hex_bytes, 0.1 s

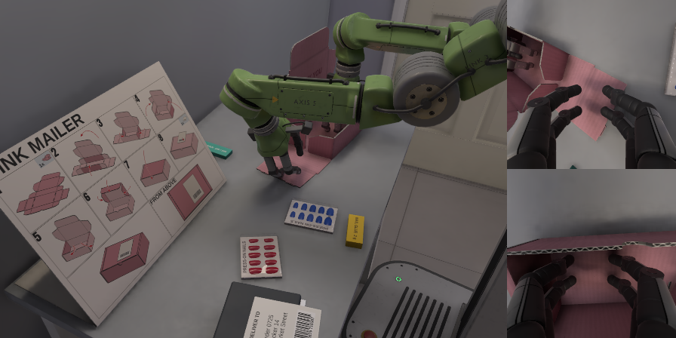R 234 595 992, -1 100 0, -62 0 -79, 50, tips 18 -33 147, 18 33 147, -18 33 147, -18 -33 147. L 86 572 791, 40 85 34, -17 43 -89, 30, tips 19 23 147, 18 -23 147, -18 -22 146, -18 23 147. Base. Camera 612, 0 60 80, 100 0 0

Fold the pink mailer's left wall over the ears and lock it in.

8008008008008008008D08008008008008008008008008008008008008058247E47DB7F28D8C34800800800800800800800800800800800800800800800
